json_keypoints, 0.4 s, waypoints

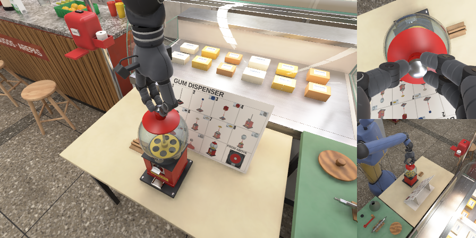R 660 -101 375, 0 0 -100, 61 80 0, 16, tips 0 -21 175, 15 14 176, -15 21 178. Base. Camera 328 -245 709, 65 18 -74, 24 -97 -2
{"arm": {"points": [660.2, -100.7, 495.3, 648.6, -115.4, 375.3, 670.7, -86.4, 375.2], "thumb": [0.0, -21.4, 175.4], "index": [15.2, 14.1, 175.9], "middle": [-15.2, 21.1, 178.0]}, "base": [0.0, 0.0, 0.000]}

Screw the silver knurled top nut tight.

{"arm": {"points": [661.1, -101.0, 494.7, 654.0, -109.3, 374.8, 666.9, -92.7, 374.7], "thumb": [0.0, -0.5, 166.8], "index": [15.2, 6.7, 173.1], "middle": [-15.2, 2.7, 171.3]}, "base": [-0.1, 0.0, 0.000]}
